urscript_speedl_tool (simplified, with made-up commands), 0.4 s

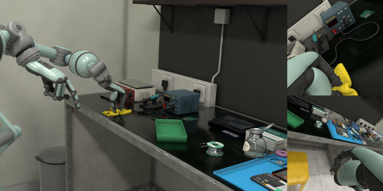R -240 268 945, 1 100 0, 99 -1 -10, 0, tips 33 78 94, 29 109 121, 5 40 64, -10 38 59. L -101 440 1532, 0 100 0, -78 0 -63, 4, tips 14 -32 125, 24 -50 126, 6 -52 126, -10 -40 59. Camera 460, 1 23 97, 100 -4 0

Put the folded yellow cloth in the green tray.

right: speedl(in_tool([0.000, 0.000, 0.000, 0.00, 0.00, 0.00]), a=5)
right: rq_move(255)
right: set_thumb([0.000, 0.000, 0.000])
right: set_index([0.000, 0.000, 0.000])
right: set_middle([0.000, 0.000, 0.000])
right: set_ring([0.000, 0.000, 0.000])
left: speedl(in_tool([0.001, 0.000, -0.052, 0.00, 0.00, 0.00]), a=5)
left: rq_move(255)
left: set_thumb([0.000, 0.000, 0.000])
left: set_index([0.000, 0.000, 0.000])
left: set_middle([0.000, 0.000, 0.000])
left: set_ring([0.000, -0.002, -0.005])
